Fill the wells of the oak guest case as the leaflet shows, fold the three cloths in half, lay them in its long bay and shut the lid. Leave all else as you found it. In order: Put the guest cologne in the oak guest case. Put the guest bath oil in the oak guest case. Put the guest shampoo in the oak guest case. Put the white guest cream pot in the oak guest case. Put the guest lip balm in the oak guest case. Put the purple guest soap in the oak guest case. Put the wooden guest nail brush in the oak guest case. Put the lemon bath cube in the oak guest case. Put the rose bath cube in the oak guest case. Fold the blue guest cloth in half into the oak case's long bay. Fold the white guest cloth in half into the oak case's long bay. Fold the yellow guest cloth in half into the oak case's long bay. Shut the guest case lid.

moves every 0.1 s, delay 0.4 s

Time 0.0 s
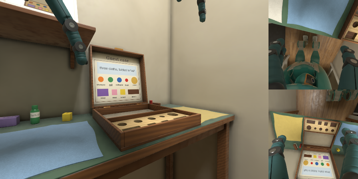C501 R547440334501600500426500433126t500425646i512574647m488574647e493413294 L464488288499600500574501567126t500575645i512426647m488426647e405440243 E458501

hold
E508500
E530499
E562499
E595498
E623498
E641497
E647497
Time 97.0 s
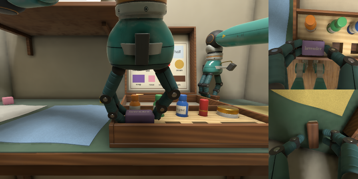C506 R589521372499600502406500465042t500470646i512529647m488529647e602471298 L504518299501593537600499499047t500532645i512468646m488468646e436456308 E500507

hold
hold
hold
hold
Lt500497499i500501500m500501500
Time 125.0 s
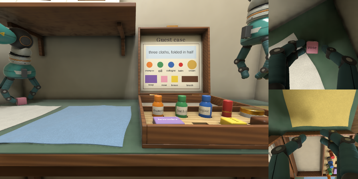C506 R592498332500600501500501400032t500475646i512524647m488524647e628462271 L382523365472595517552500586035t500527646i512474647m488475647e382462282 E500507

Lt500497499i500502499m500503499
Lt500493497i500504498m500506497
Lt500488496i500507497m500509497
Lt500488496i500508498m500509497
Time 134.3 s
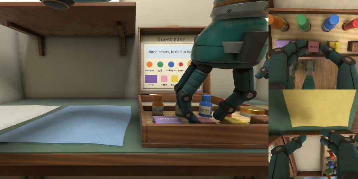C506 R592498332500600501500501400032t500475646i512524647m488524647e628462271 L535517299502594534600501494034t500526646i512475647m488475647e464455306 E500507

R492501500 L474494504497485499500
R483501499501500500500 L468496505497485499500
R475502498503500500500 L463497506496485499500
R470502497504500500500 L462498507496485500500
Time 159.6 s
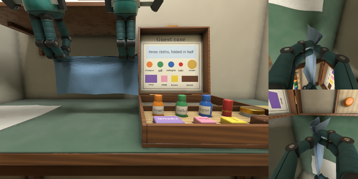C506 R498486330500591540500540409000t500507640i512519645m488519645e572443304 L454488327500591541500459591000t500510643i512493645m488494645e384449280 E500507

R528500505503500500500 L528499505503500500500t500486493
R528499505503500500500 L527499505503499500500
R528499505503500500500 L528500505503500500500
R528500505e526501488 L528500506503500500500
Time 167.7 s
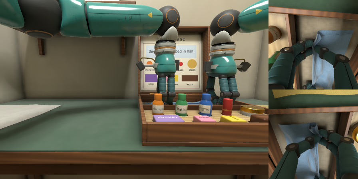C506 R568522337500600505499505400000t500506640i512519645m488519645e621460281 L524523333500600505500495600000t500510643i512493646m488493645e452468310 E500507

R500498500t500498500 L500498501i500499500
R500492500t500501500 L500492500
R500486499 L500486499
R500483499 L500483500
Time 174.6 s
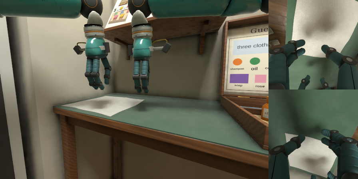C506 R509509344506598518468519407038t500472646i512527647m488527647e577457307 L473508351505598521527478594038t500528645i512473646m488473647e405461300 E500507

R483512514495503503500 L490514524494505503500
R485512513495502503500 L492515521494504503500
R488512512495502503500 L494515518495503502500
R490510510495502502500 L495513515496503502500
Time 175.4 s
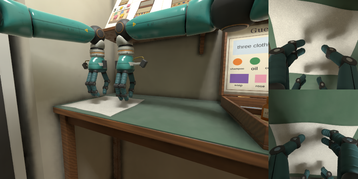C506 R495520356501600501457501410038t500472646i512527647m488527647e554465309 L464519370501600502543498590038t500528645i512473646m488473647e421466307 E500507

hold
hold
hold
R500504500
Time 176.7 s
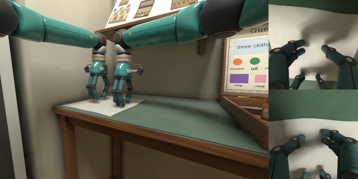C506 R492526358499600498455497411038t500472646i512527647m488527647e548468309 L463522374499600499545501589038t500528645i512473646m488473647e427468309 E500507

hold
R501504500
R503503499
R505503497m500501500
R508503495
R510503494
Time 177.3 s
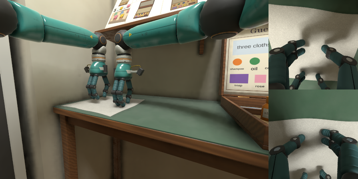C506 R492526358498600498455497410038t500472646i512527646m488527647e548469309 L463522374499600499545501589038t500528645i512473646m488473647e427468309 E500507

R511503494i500502501
R512503493
R511504493
R511504494
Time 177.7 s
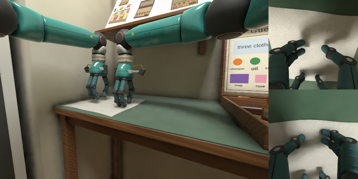C506 R494526356498600498455498411037t500472645i512526646m488526646e551469309 L463522374499600499545501589038t500528645i512473646m488473647e427468309 E500507

R510503495
R509504495m500501501
R507504496i500503501
R506503497
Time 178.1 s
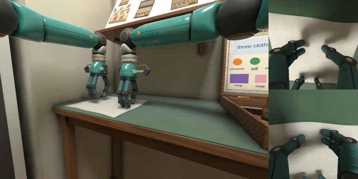C506 R498526354498600498455498411037t500472645i512526646m488527646e559469310 L463522374499600499545501589038t500528645i512473646m488473647e427468309 E500507

R504503498499500499500
hold
R502504499i500503501
hold
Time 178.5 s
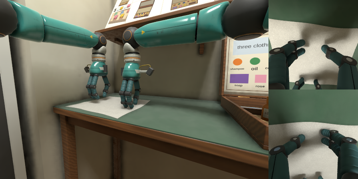C506 R500526352498600498455498411038t500472645i512526646m488527647e562469310 L463522374499600499545501589038t500528645i512473646m488473647e427468309 E500507

hold
Rm500502500 L499503501500501500500
R501504500 L498508504499503500500
L498510504499503500500
R500504500499500500500i500503501 L499507502
Ri500503501 L499505501
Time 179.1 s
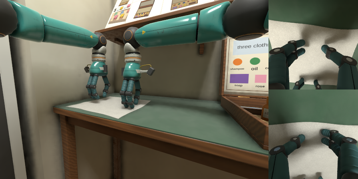C506 R500526352498600498455497411038t500472645i512527647m488527647e562469310 L463522374499600499545501589038t500528645i512473646m488473647e427468309 E500507

L500504501
Rt500499500m500499500 L500504500
L500504500
L500505500
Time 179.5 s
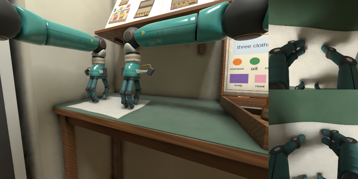C506 R500526352498600497455497411038t500472645i512527647m488528647e561469310 L462526375499600498548502588038t500528645i512473646m488473647e429470309 E500507

hold
hold
Li500499501
Rt500499501i500504501
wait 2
R500503500t500508500i500492500m500492500 L500504500t500492500i500508500m500508500
Rt500512500i500489500m500488500 Lt500488500i500511500m500512500
Rt500504500i500498500m500498500 Lt500494500i500505500m500505500
Rt500509497i500490497m500494498 L501504502t500493498i500508498m500507498
Rt500515494i500484495m500489496 L501504502t500486495i500516496m500512496
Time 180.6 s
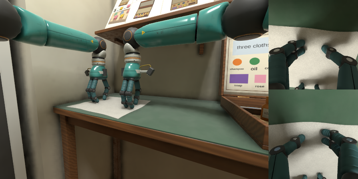C506 R500526352498600497455497411038t500472646i512527647m488527647e561469310 L462526375499600498548502588038t500528645i512473646m488473647e429470309 E500507

Rt500520492i500480494m500484495 Lt500481492i500520494m500515495
R501503501t500515494m500488496 Lt500485494
Rt500509496i500490497m500491497 L499502500499500500500t500491496i500511497m500509497
R500502500t500504500i500495500m500494499 L499501500t500495499i500507499m500506499
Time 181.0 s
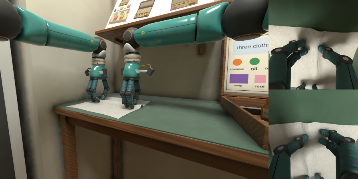C506 R500526352498600497455496411021t500482645i512522646m488519646e561469310 L462526375499600498548502588023t500518645i512476647m488482646e429470309 E500507

Rt500501501i500498501m500497500 L500502500t500497499i500505499m500504499
Rt500500502i500499501m500498501 L500503500t500498500i500504500m500503500
Rt500498502i500500501m500499501 Lt500500501i500502500m500501500
Rt500497502i500501501m500500501 Lt500502502i500500501m500500501
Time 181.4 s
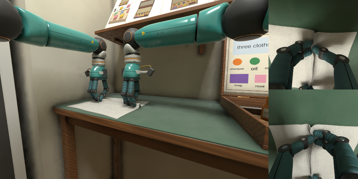C506 R500526352498600497455496411000t500495640i512508643m488509643e561469310 L462527375499600497548503588000t500507641i512490644m488491643e430470309 E500507

R500504500t500497502i500502501m500501501 Lt500503502i500499501m500499501
Rt500497502i500502502 Lt500503502i500498501m500498501
Rt500497502i500503502m500502501 Lt500503502m500498501
Lt500504502i500497502
L500504501m500498502
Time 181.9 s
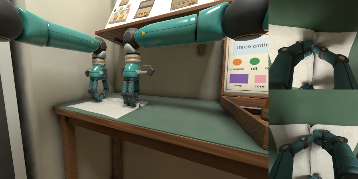C506 R500526352498600497455497411000t500493642i512507644m488509645e561469310 L462527375499600498548503588000t500508642i512491644m488491644e430470309 E500507

R500503500m500502501
Lm500498501
Rt500497501 L500504500
Rm500502501
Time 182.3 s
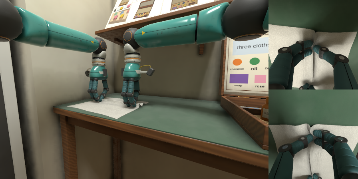C506 R500526352498600497455497411000t500492643i512508645m488509645e561469310 L462527375499600498548503588001t500509643i512491645m488490645e430470309 E500507

R500502501i500503501m500503501 L500503500t500504502m500497501
R499500501t500492502i500508502m500508502 L500500500t500508502i500493501m500493501
R498497501t500484502i500516502m500515502 L500497500t500515502i500485502m500486502
R497497500t500480502i500520501m500519501 L499497499t500519501i500482501m500483501
R497498498 L499498498
R498499497 L499500498m500492500
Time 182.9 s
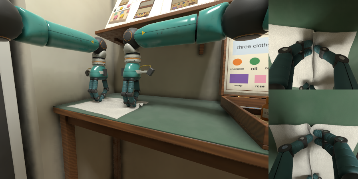C506 R500526352498600497455497411002t500490644i512509645m488510645e561469310 L462526375499600498548503588003t500510644i512490645m488490645e430470309 E500507

R498500497 L499500498t500503500
R498500498 L499500498
R498500497 L499500497
R498500497 L499501497
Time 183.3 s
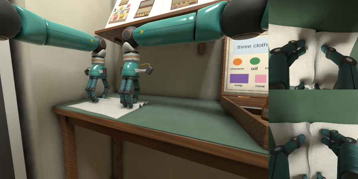C506 R499525352498600497455496411039t500471646i512527647m488528647e560469310 L462525374499600497548503588038t500528645i512473646m488473647e429469309 E500507

R499500498 L498500498
R498501498 L498500498
R498500497 L499500498
R499500498
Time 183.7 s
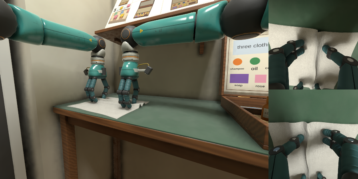C506 R498525350498600497455496411043t500470646i512530646m488530647e560469310 L461526373499600497548503588041t500530645i512471646m488471647e427469308 E500507

L500500499
hold
hold
R500501500 L500501500
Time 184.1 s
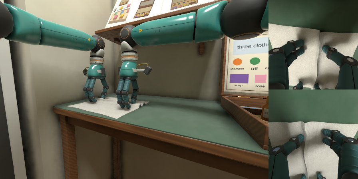C506 R498525349498600497455496411043t500469646i512530646m488530647e560469310 L461525372499600497548503588041t500530645i512471646m488471647e425469308 E500507

R500502500 L500502500
R500503500 L500503500
R500503500 L500504500
R500504500t500499500 L500504500
L500505500
R500504500t500499500
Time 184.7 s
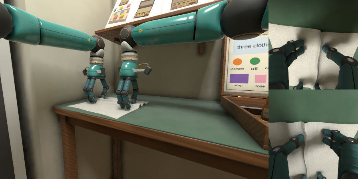C506 R498525350498600497455496411043t500469646i512530646m488530647e560469310 L461526372499600497548503588041t500530645i512471646m488471647e425470308 E500507

Lt500500501i500499501
R500504500t500499500 Lm500499500
hold
hold
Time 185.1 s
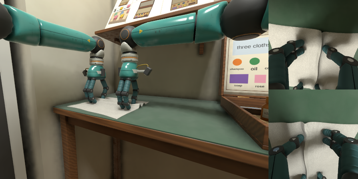C506 R498526350498600498455497411043t500469645i512530646m488530647e561469310 L461526372499600498548502588041t500530645i512471646m488471647e425470308 E500507

Rt500504500i500495500m500495500 Lt500495500i500505500m500505500
R499504499t500511500i500488500m500488500 L499505499t500488500i500512500m500512500
R499504498m500488500 L499504497m500512500
R499503497t500512500i500489500m500489500 L498504497t500495499i500505499m500503499
R499504498t500505499i500496499m500494499 L499504498t500488496i500512497m500509497
R499504499t500511496i500491497m500488496 L499504498t500482492i500517494m500514495
R499503498t500518493i500486495m500482494 L499503498t500481492i500518494m500515495
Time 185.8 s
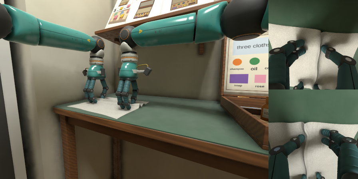C506 R497526349498600497455497411034t500474645i512524647m488526647e561469310 L460526372499600498548502588032t500524646i512473647m488477647e425470308 E500507

R499503498501500499500t500516493i500486495 L499502498t500488495i500514496m500510497
R499502497t500511496m500489497 L498501497m500506499
R499501497t500505499i500495499m500494499 L498502497t500497500i500505500m500504500
R499502497t500501500i500499500m500498500 L498502497t500498501i500503500m500502500
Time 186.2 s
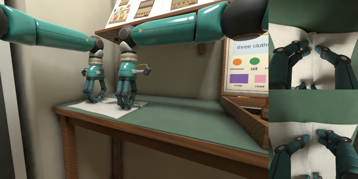C506 R497526347498600497455496411007t500489642i512512644m488513644e561469310 L460527370499600497548503588000t500506640i512488643m488491643e422470308 E500507

R499503498t500499501i500500501m500500501 L498503498t500500502i500501501m500500501
Rt500498502i500501502m500501501 L499504499t500501502i500499501m500499501
Rt500497502i500503502m500502501 Lt500502502
Rt500497502m500502501 Lt500503502i500498501m500498501
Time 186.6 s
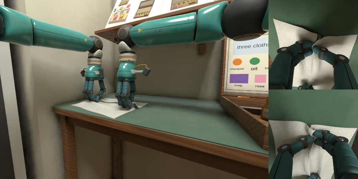C506 R496526347499600498455497411000t500493641i512507643m488508644e561469310 L459527369499600498548502588000t500507641i512491644m488492644e421470307 E500507

Rt500497502m500502501
Rt500497502i500503502 Lt500504502i500498501m500498501
Ri500504502m500503502 Lm500497501
Lt500505502i500497501
Rt500498501
Rt500501500i500501501m500500501 Lt500506503i500495502m500496502
R500502499t500507498i500497499m500496499 L500504501t500515503i500487502m500487502
R500501499t500512495i500492497m500491497 L501504503t500526503i500476502m500476502
R500501500t500514494i500491496m500490496 L501504503t500529502i500474501m500473501
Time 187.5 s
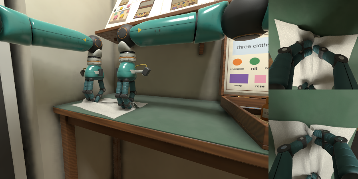C506 R496526346499600498455497411003t500489644i512508645m488509645e561469310 L459527369499600498548502588001t500509643i512490645m488491645e420470307 E500507

L501504503t500527501i500476501m500475500
Rm500491496 Lt500523500i500481500m500480499
Rt500512494i500491496 L500504501t500520500i500486500m500485499
Lt500516500i500489500m500496500
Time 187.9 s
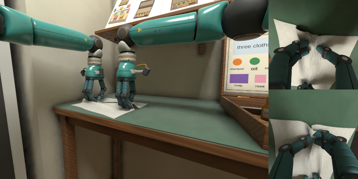C506 R496526346499600498455497411000t500492643i512506644m488507645e561469310 L460526370499600498548502588024t500520644i512478646m488479646e421470307 E500507

Lt500508501i500494500
Lt500494501i500505501m500506501
Lt500485500i500511500m500510500
Lt500479497i500517498m500515499
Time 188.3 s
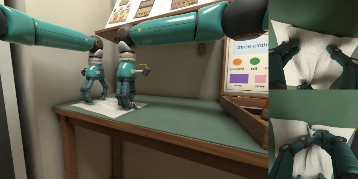C506 R496526346499600498455497411000t500492643i512506644m488507645e561469310 L460526370499600498548502588068t500542644i512459646m488456646e422470307 E500507

Li500516498
Lt500487498i500511499
Lt500495500i500506500m500505500
Lt500500502i500503501
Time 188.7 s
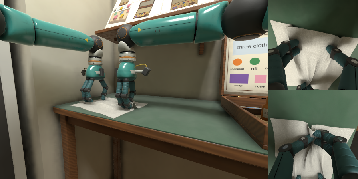C506 R496526346499600498455497411000t500492643i512506644m488507645e561469310 L460526370499600498548502588058t500537645i512462646m488463646e422470307 E500507

Lm500503501
Lt500502502i500502501
hold
hold
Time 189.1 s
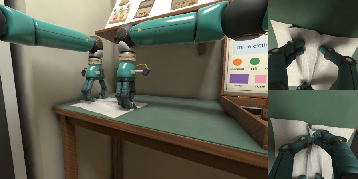C506 R496526346499600498455497411000t500492643i512506644m488507645e561469310 L460527370499600497548503588033t500522643i512474645m488471645e422470308 E500507

hold
R500501501
Lt500503501
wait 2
L500498501t500504501i500501500m500499500
L500493501t500508501i500497500m500496500
L499492499t500511501i500492500m500493500
L499494497t500511500i500490500m500492500
L498496496t500508500
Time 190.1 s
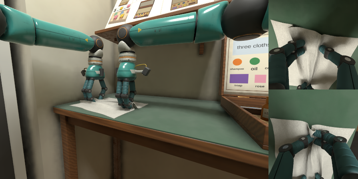C506 R496526346499600498455497411000t500492643i512506644m488507645e561469310 L460526370499600497548503588032t500522644i512474646m488473646e422470308 E500507

L498497496
L499498498
hold
L500500500
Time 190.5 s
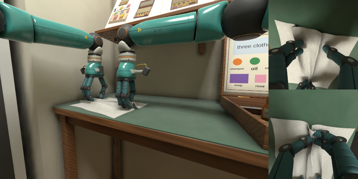C506 R496526346499600497455497411000t500492643i512506644m488507645e561469310 L459524370499600497548503588048t500533645i512468646m488467646e421469307 E500507

hold
hold
hold
L500502501500501500500t500502500i500498500m500498500
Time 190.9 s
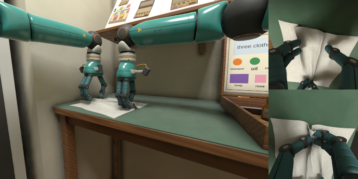C506 R496526346499600497455497411000t500492643i512506644m488507645e561469310 L459523368499600497548503588055t500537645i512464646m488464646e420468307 E500507

L499504504501502500500
L499506505501503500500
L499506505501504500500
L500506504
L500505503500501500500m500499501
L500504501
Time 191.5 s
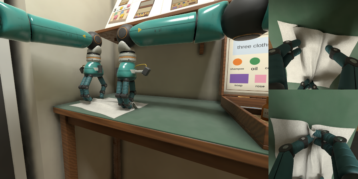C506 R496526346499600497455497411000t500492643i512506644m488507645e561469310 L459524369499600498549502587057t500538645i512463646m488463646e420469307 E500507

L500503500
L499503500
L500504500
L500505500
